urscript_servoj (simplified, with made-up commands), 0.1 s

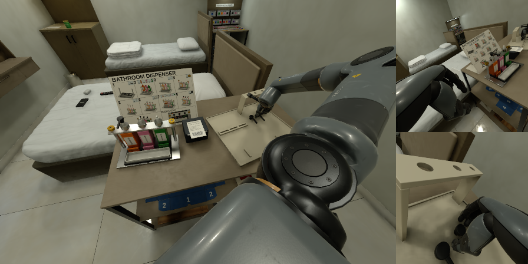R joints 87 110 -131 78 -109 34 -89, 378 -734 33, 12 -2 -99, 12 -99 4, 40, tips 17 19 123, 26 75 125, 6 75 124, -13 40 66. L joints 61 74 -32 69 121 -87 -28, 617 356 304, -16 -30 -94, -68 72 -12, 12, tips 17 -26 124, 25 -67 125, 6 -44 75, -13 -40 66. Torso joints 612. Base. Head -38 48. Camera 112 -49 565, 53 -41 -74, -62 -79 0
right: servoj([1.5271, 1.9244, -2.2907, 1.3595, -1.8982, 0.5974, -1.5615])
right: rq_move(149)
right: set_thumb([0.017, 0.019, 0.123])
right: set_index([0.026, 0.075, 0.125])
right: set_middle([0.006, 0.075, 0.124])
right: set_ring([-0.013, 0.040, 0.066])
left: servoj([1.0727, 1.2907, -0.5644, 1.2123, 2.1060, -1.5100, -0.4836])
left: rq_move(222)
left: set_thumb([0.017, -0.026, 0.124])
left: set_index([0.025, -0.067, 0.125])
left: set_middle([0.006, -0.044, 0.075])
left: set_ring([-0.013, -0.040, 0.066])
set_torso([0.612])
set_base([0.000, 0.000, 0.0000])
set_head([-0.6624, 0.8373])

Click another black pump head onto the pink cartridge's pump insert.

right: rq_move(177)
right: set_thumb([0.016, 0.024, 0.123])
right: set_index([0.025, 0.069, 0.124])
right: set_middle([0.006, 0.070, 0.124])
right: set_ring([-0.013, 0.041, 0.066])
left: set_index([0.026, -0.066, 0.125])
left: set_middle([0.006, -0.043, 0.075])
set_base([0.000, 0.000, -0.0002])
